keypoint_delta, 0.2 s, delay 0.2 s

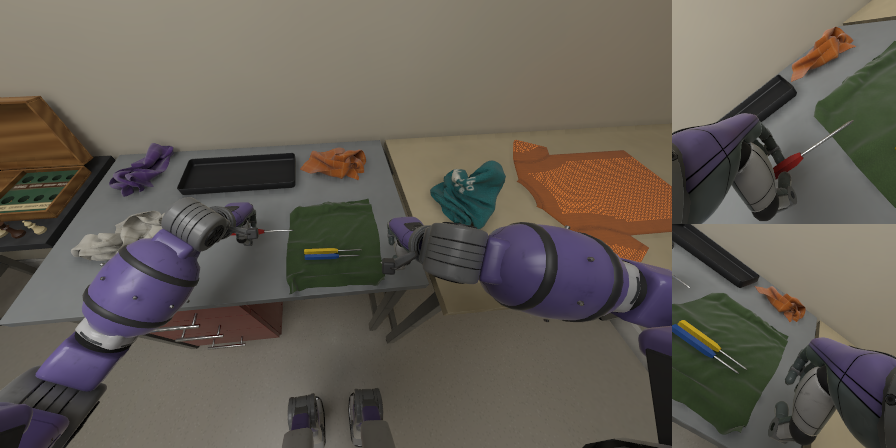R 132 459 243, 0 100 0, -8 0 100, 15, tips 17 26 107, 17 67 107, 6 44 74, -10 40 66. L -218 494 315, 0 100 0, 4 0 -100, 4, tips 18 -33 106, 18 -60 107, 6 -44 65, -10 -42 58. Base. Head -5 55. Camera 1342, 0 82 58, 100 0 0

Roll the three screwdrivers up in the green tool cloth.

R510500495500501495499501504t500500499i500499500m500500500r500500499 L503500494501500504499500495t501498499i501504499m500500500r500501501
